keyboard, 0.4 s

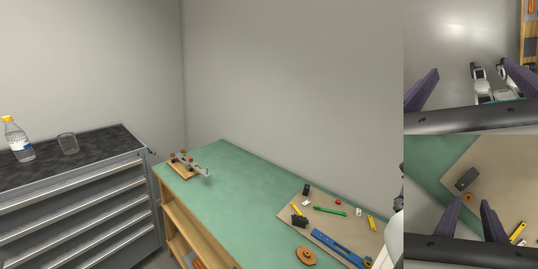R 727 489 304, 0 100 0, -97 0 23, 38. L -343 241 64, 0 100 0, 77 0 64, 128. Base. Head -40 25. Camera 560, 0 42 91, 100 0 0

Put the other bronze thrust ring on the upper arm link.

R> d5 f40 w2
